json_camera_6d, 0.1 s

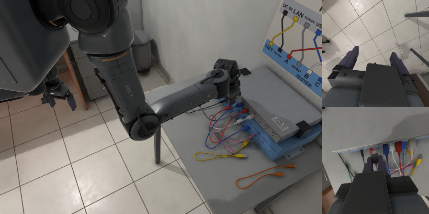R 291 -30 937, 32 48 82, 43 69 -58, 19. L -451 -8 1022, -1 64 77, 98 15 -12, 94. Base. Camera 1604, 1 -64 -77
{"right": {"position": [0.291, -0.030, 0.937], "rotation": [0.842, -0.539, -0.017, 0.431, 0.693, -0.578], "gripper": 0.019}, "left": {"position": [-0.451, -0.008, 1.022], "rotation": [0.192, -0.754, 0.629, 0.981, 0.152, -0.117], "gripper": 0.094}, "base": [0.000, 0.000, 0.000]}

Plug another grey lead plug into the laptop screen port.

{"right": {"position": [0.292, -0.031, 0.938], "rotation": [0.842, -0.539, -0.017, 0.432, 0.693, -0.578], "gripper": 0.000}, "left": {"position": [-0.450, -0.008, 1.022], "rotation": [0.192, -0.754, 0.628, 0.981, 0.153, -0.117], "gripper": 0.094}, "base": [0.000, 0.000, 0.000]}
